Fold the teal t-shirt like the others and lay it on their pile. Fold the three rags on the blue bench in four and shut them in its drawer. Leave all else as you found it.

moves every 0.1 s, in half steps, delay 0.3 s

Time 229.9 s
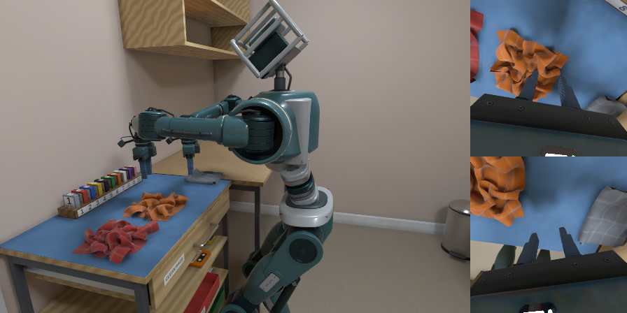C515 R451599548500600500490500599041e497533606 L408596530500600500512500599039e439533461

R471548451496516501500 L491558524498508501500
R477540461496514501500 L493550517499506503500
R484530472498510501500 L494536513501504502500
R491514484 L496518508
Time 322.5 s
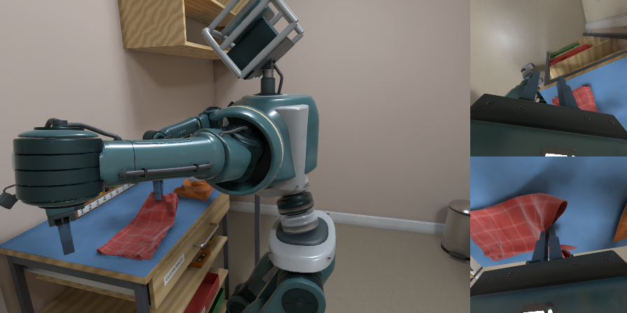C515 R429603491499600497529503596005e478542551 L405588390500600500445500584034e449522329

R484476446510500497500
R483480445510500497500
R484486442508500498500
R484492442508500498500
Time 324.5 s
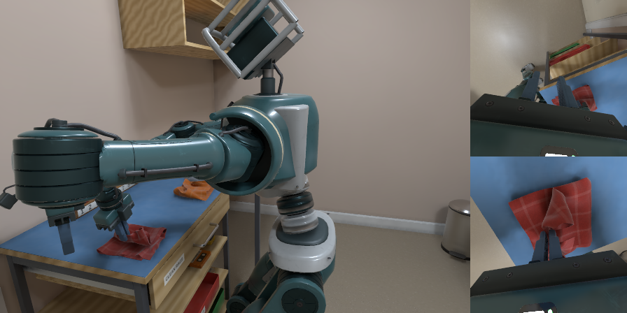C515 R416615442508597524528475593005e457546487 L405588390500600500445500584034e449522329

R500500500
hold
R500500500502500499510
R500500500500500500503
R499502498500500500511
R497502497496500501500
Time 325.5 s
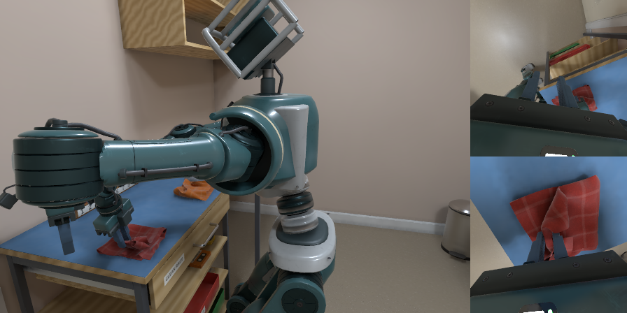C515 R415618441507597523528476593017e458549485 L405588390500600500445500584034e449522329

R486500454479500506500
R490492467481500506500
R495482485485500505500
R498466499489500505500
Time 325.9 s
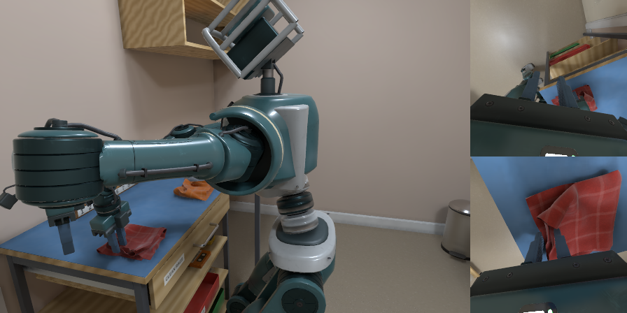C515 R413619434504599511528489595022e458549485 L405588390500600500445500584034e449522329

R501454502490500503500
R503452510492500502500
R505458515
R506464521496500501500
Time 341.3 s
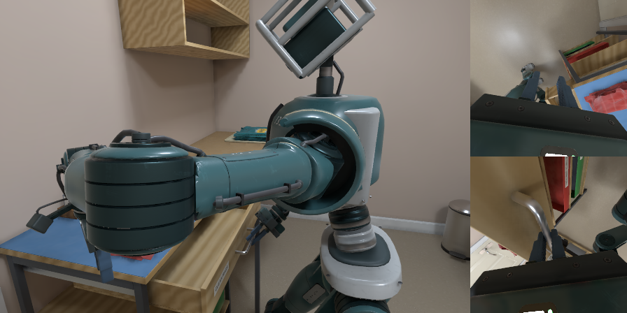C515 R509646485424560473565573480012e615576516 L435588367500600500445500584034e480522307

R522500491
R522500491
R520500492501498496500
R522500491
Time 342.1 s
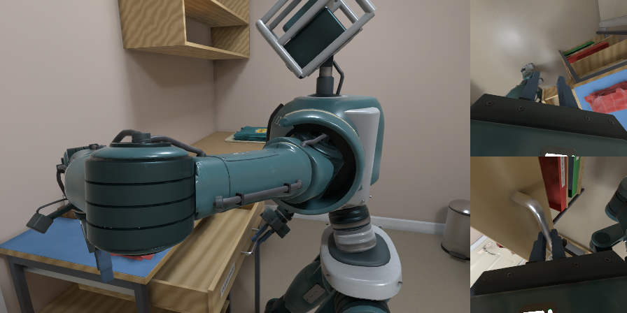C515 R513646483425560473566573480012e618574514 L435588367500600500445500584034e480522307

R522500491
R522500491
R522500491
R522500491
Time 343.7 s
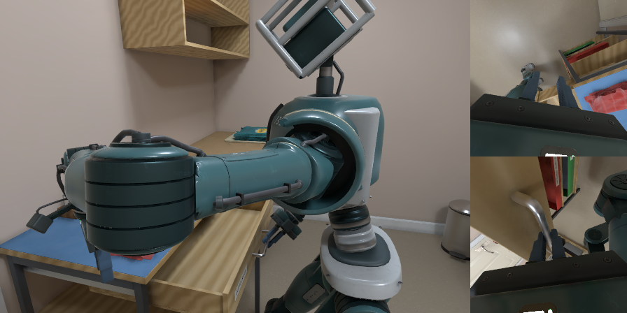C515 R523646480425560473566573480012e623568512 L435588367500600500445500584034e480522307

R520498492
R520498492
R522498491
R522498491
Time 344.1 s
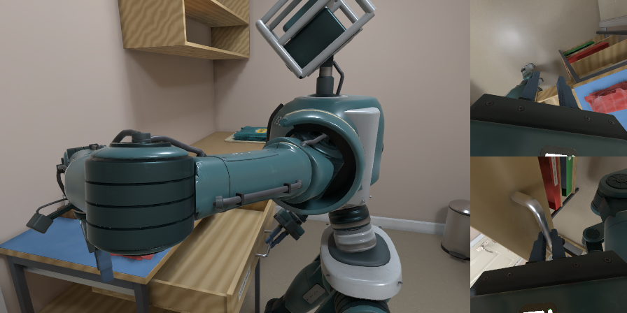C515 R526646479425560473566573480012e624566511 L435588367500600500445500584034e480522307

R522498491
R520498492
R519498492
R515498493
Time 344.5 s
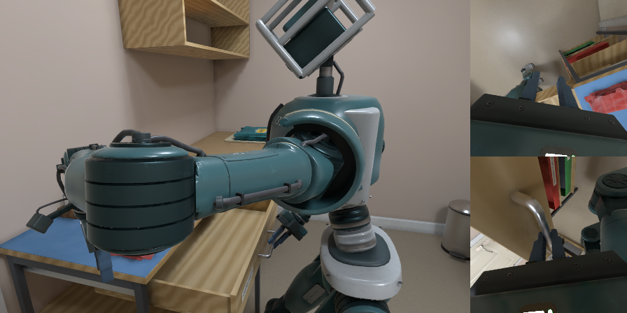C515 R528646479425560473566573480012e625565511 L435588367500600500445500584034e480522307

hold
hold
R509498495499498498504
R509498495499496498510
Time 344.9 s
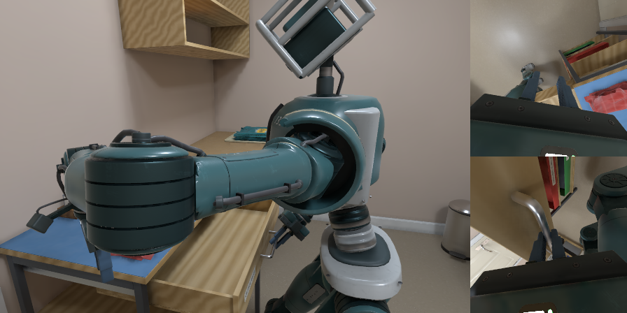C515 R530646478425560473566573480012e626564511 L435588367500600499445500584034e480522307

R507498496499496498506
R500498500500498500508
R502496501
R508490500499498502500e488484529
R511486503e461472570
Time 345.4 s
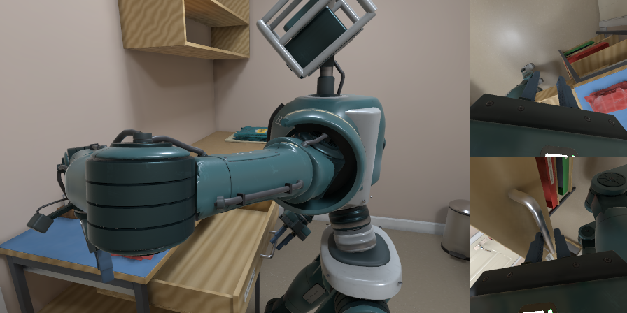C515 R531646478426561472567572480022e625563512 L435588367499600500445500584034e480522307

R521480513504498505500e427454612 L499500502500502500500
R529466520507498510503e393438637 L495502506500504500500
R523456520506496519500e401448603 L493502506500504500500
R505452509503492530500e433474556 L495502506500504500500
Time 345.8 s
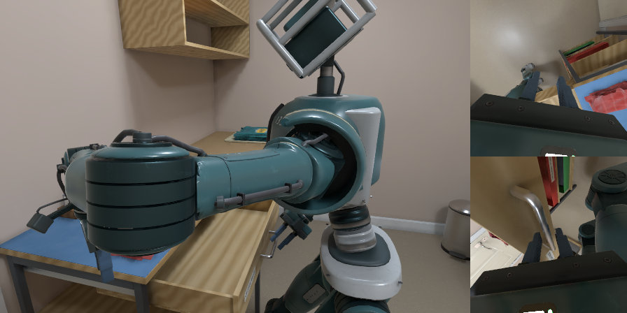C515 R532644477425560471566572480028e623560517 L435588367500600500445500584034e480522307

R494448502504492534500e459486531 L495502506500506500500
R487442500504494534500e471488521 L493504511498508501500
R472436496506498534500e476494516 L488508514498510501500
R452430494510502533500e477500513 L483510520500514500500
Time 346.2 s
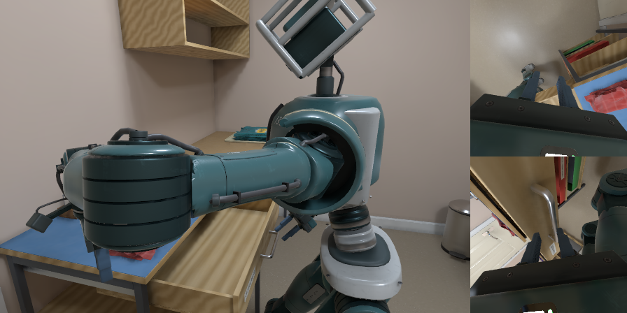C515 R536636480419550470556581485031e605550538 L434589368500600500447500585034e479522308

R436434496510506526500e476506511 L480512525500516500500
R430444502507508517503e476506509 L478510525498516501500
R423456509505510511500e481512506 L478510525498516501500
R417464510507510508500 L480510525500518500500
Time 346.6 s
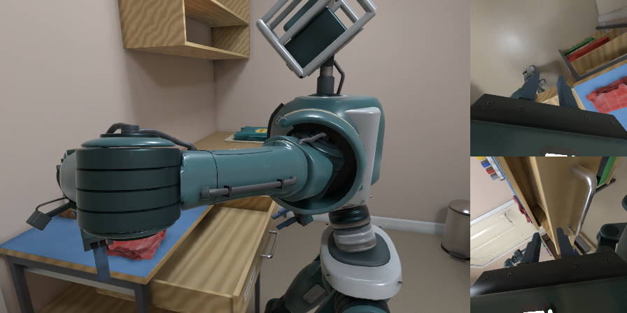C515 R531622480410531471535593490031e599549542 L432590371500600499454501589034e475521311

R412474512505512503500 L480512525500518500500
R408482515502514493500 L479510527498518501500
R407486516500516487500 L477512528498518501500
R408488513499516484500 L477512528498518499500
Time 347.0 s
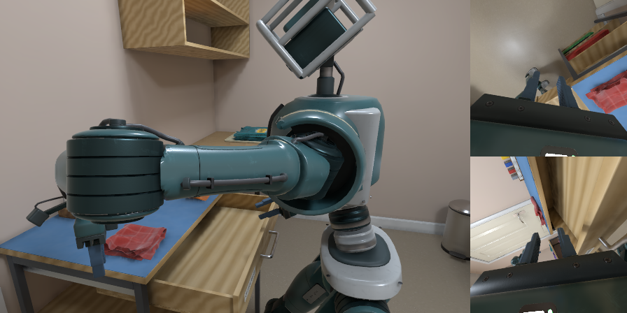C515 R515612481405523478525596493034e595551543 L428593377500600498466502594034e470521317

R416490511501512481500 L478512525500516500503
R428492509502508480500 L480510523500516500500
R441492505507498481500 L481510520500514500500
R451492504513486479500 L483508520498512501500
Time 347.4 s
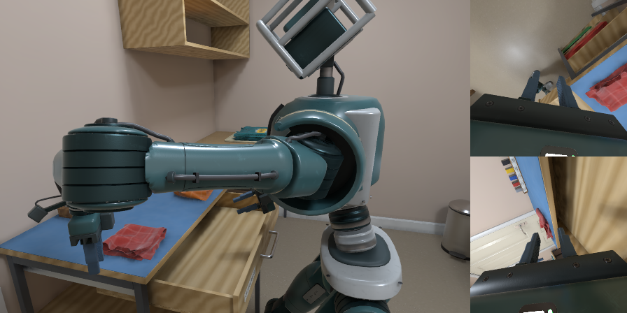C515 R495609484405531489532594491034e596562539 L423595383500600496478503598034e465521324

R466494506512484484500 L488506516498510501500
hold
R498500501501498498500
hold
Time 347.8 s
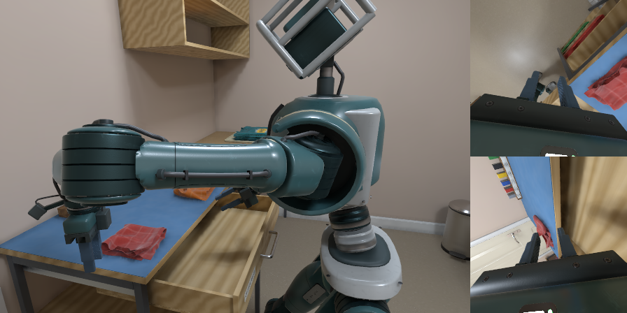C515 R482607485411544489544590497034e585568541 L419597387500600496489504599037e462522330

R500500500
hold
hold
L498500499
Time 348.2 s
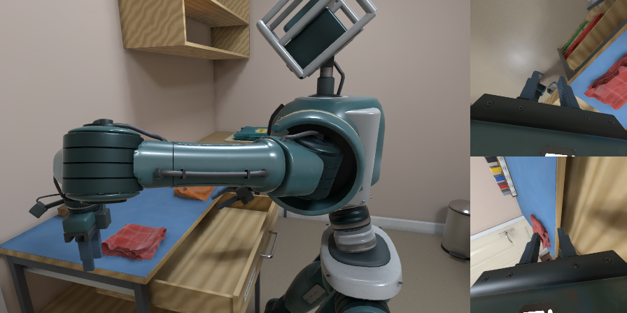C515 R480606486413547487548588501034e582566543 L418597388499600496491504599037e461523331

hold
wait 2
R486498502508490491503 L496502507500504500500
R471494502514480485500 L489506514500508500500
R464490505518476482500 L486508517500510500500
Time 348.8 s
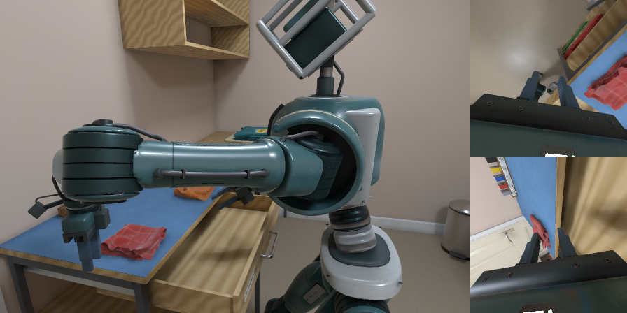C515 R480606486413547487548588501034e582566543 L418597388499600496491504599037e461523331

R470492503517476480500 L486508517500510500500e490500522
R473492502517476480500 L488504516500512500500e490494524
R473492502515476481500 L488506514498512501500e492498521
R475492501515476481500 L488506514498510501500
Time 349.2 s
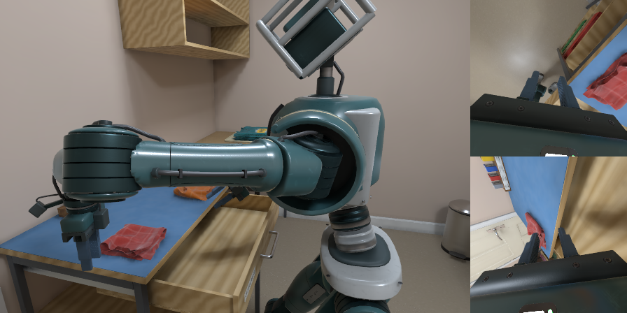C515 R476606486419556482554583514037e575564546 L416599390499600495495505600037e460523333

R477492501517476480500 L488506514500510500500
R481492499517476480500 L489506514500510500500
R481490499517476480500 L491506511500510500500
R481490499515476481500 L491506511500510500500
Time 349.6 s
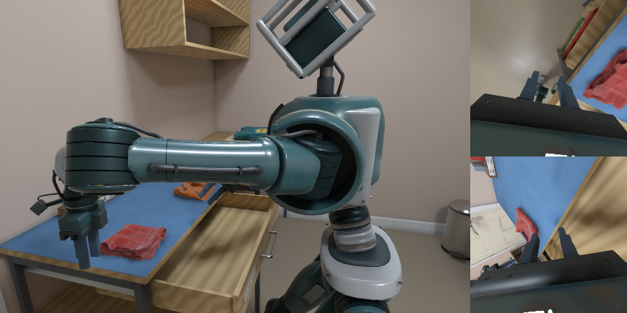C515 R470604487431569477561572534037e565561547 L414600394499600495503505600037e458523338

R481490499515476481500 L489506512500510500500
R481490499517476480500 L489506514500508500500
R481488499517476480500 L491504511498506501500
R481488499517476480500 L491504511498506501500
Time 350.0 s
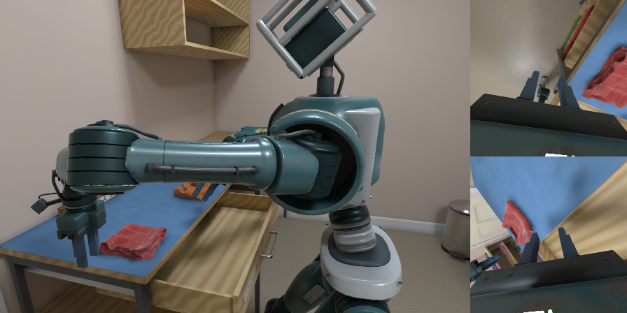C515 R466602487446581476562557553037e554562547 L412601396499600495511505599037e457524341

R484488501517476480500 L491504511500508500500
R484488501518476482500 L491504511500508500500
R483486499518476482500 L491504511500506500500
R485488498517478480500 L493506511500506500500
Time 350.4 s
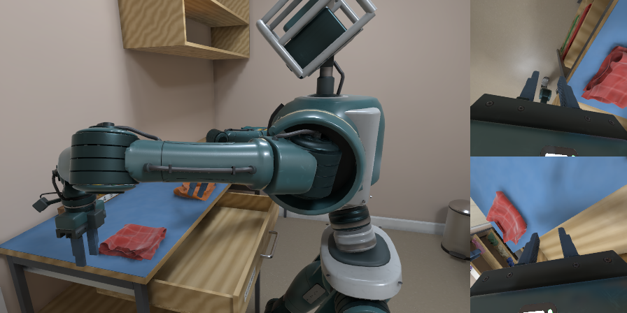C515 R462600487461589478559543568037e541561544 L410602399498600494516506599037e455526345

R485486500517478480500 L492506509500506500500
R487486500517476480500 L492504509500508500500
R489484499516476483500 L492504509500508500500
R489486499516478483500 L492504509498506501500
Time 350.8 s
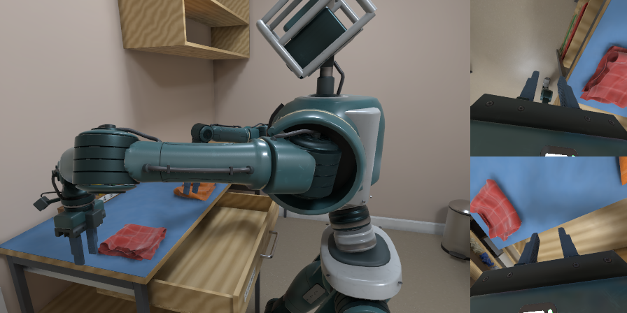C515 R459597487479597485549523584037e529559540 L408603401498600494521506598037e455527348

R491488498514480485500 L494502508498506501500
R494490500511486488500 L495502506
R496492501508490491500 L499502502500504500500
hold
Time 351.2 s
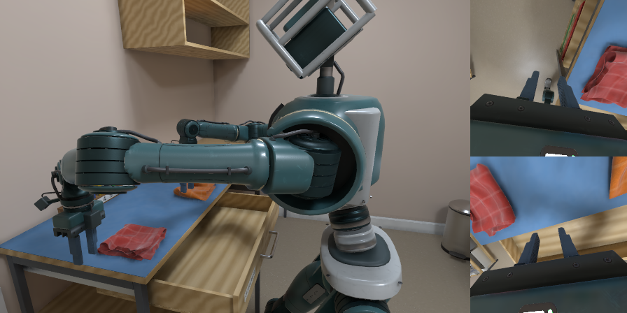C515 R456594487492599494538509592037e518555534 L406604403498600494526506596037e454528350

hold
R500500500500500500500
L498500501
hold
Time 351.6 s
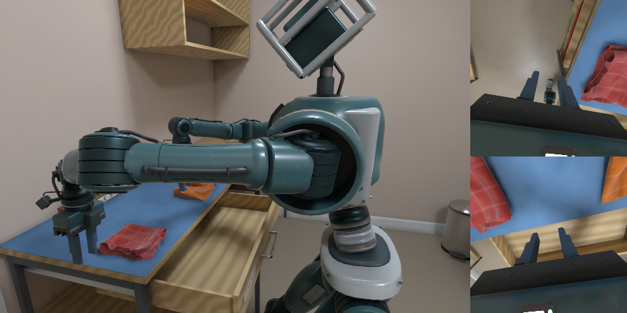C515 R455592487501600501529499596037e513553531 L406604404498600493529507595037e454528352

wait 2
B501497500
B501493500
B500488500
B499484500
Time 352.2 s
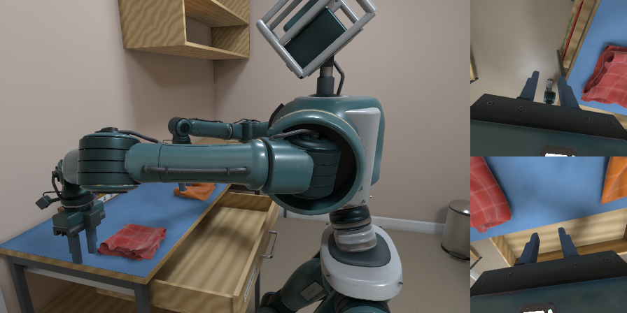C515 R455592487501600501529499596037e513553531 L406604404498600493529507595037e454528352

R502500499 B500479500
B500475500
B500471499
B500469499
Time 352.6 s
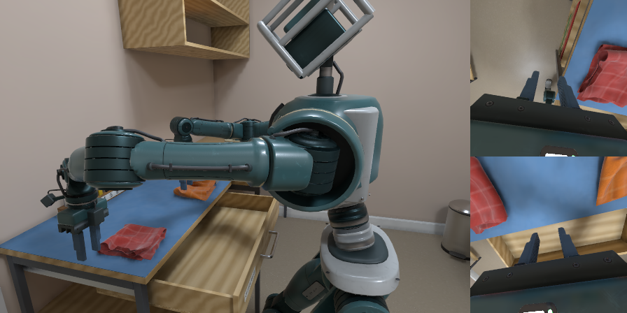C515 R456592491501600501529499596037e514553535 L407604408498600493529507595037e455528356

B500466500
L500500500 B500464500
B500462500
B500462499
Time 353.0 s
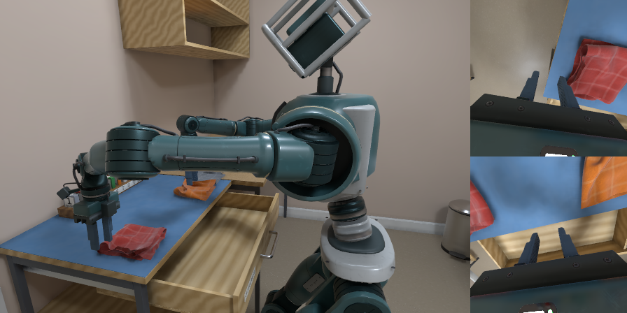C515 R459592501501600501529499596037e518553546 L410604418498600493529507595037e458528367

B500462499
B500462500
B500463500
B500464500
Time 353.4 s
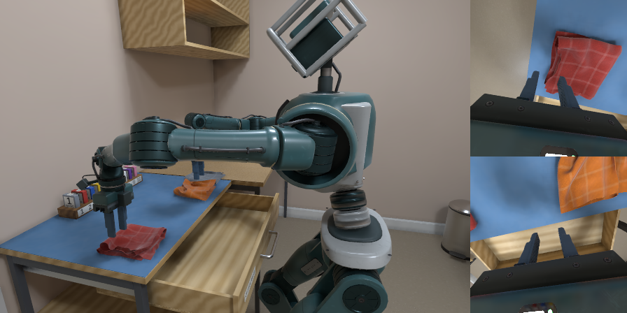C515 R465592517501600501529499596037e523553561 L415604435498600493529507595037e463528382

B500467499
B500470500
B500474500
B500477500
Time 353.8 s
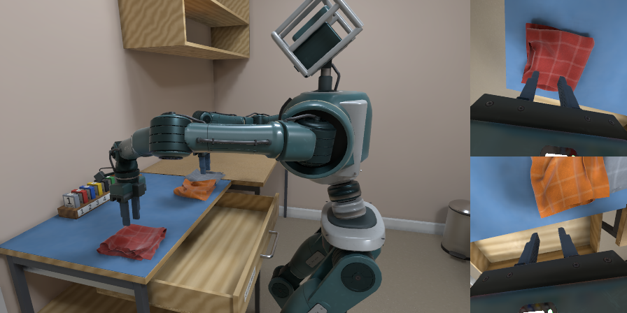C515 R469592531501600501529499596037e527553576 L419604448498600493529507595037e467528398

B500481499
B500486500
B500491500
B500495500
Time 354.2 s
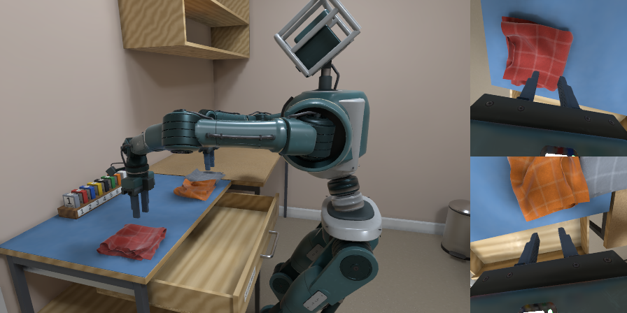C515 R472592543501600501529499596037e531553588 L422604460498600493530507595037e471528409

hold
hold
hold
L498508501
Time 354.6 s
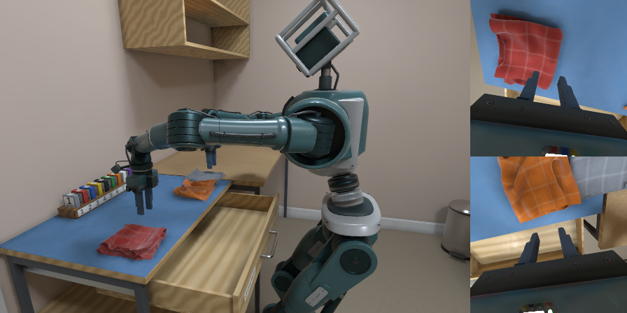C515 R474592548501600501529499596037e532553592 L424604466498600493530507595037e472528413

L496516501500500500503
L494528502
L494534502
L497542503500498500500
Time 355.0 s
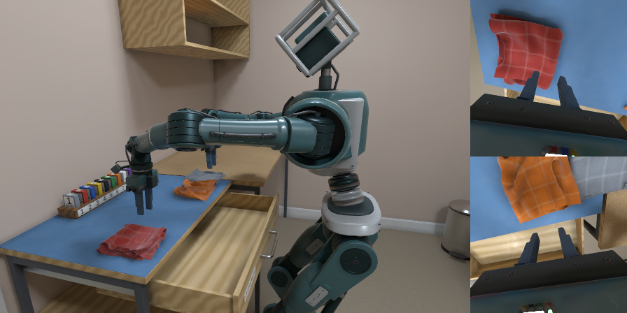C515 R474592548501600501529499596037e532553592 L424605466498600493530507595037e472529413

L494544502
L496544501
L498538501
L500530500
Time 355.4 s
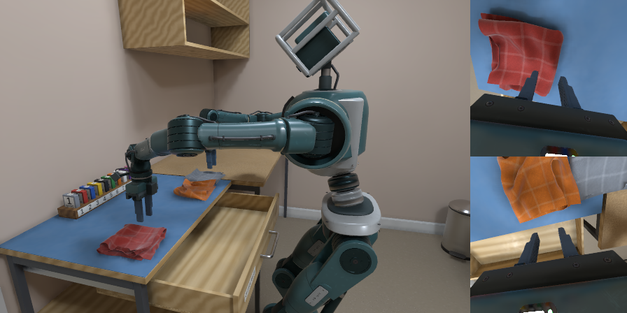C515 R474592548501600501529499596037e532553592 L423612466498600493529507595040e471533415

L500522500
hold
L500504500
hold
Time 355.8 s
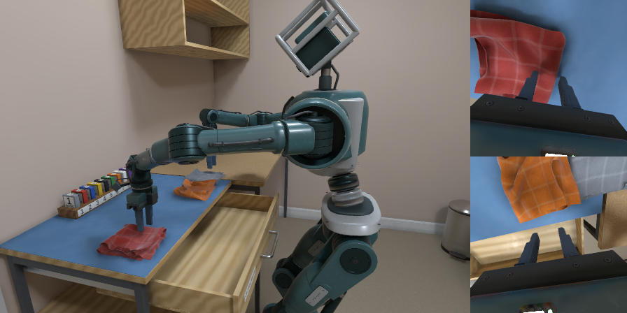C515 R474592548501600501529499596037e532553592 L423620466498600493529507596040e471538417

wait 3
L500502500
L500506500
L500508500
L500508500
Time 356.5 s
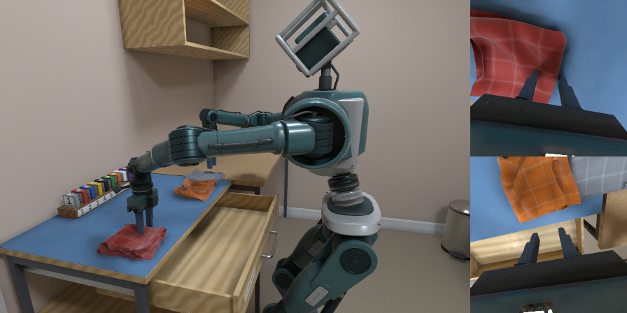C515 R474592548501600501529499596037e532553592 L422621466498600493529507595040e471539417

L500508500
L500508500
L500508500
L500510500
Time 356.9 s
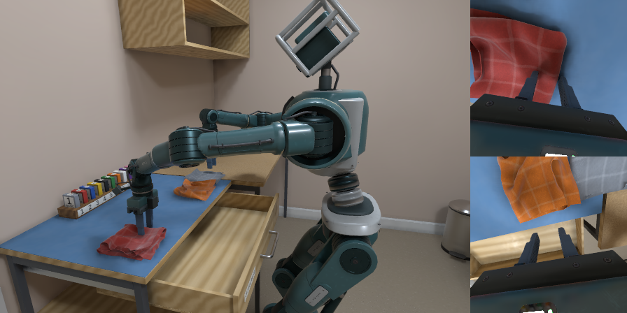C515 R474592548501600501529499596037e532553592 L422623466498600493529507595040e471540418

hold
hold
hold
L499510498500500500495
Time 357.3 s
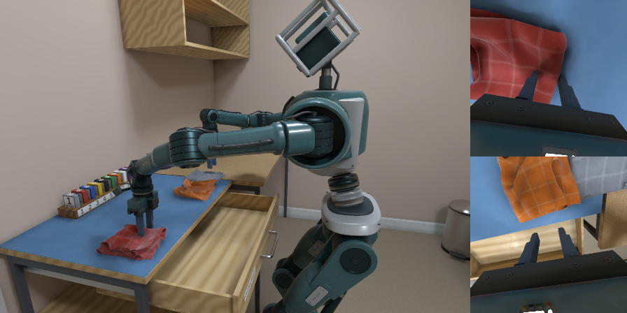C515 R474592548501600501529499596037e532553592 L422624466498600493529507595040e471540418

L499510496
L499510496500500500494
L498510494
L501508496500500500494
L500508494498500501500
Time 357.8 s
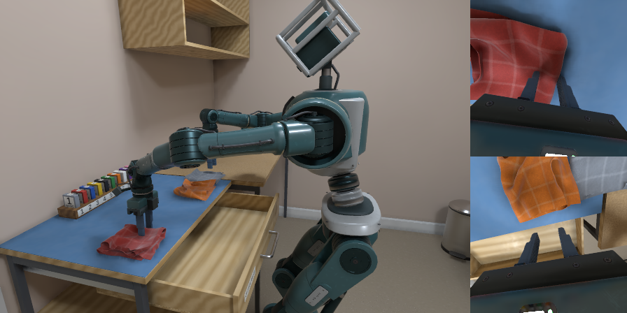C515 R474592548501600501529499596037e532553592 L422624466497600493529507595036e471540418

L501510496498500499495
L500510494
L501508496498502499494
L500510494
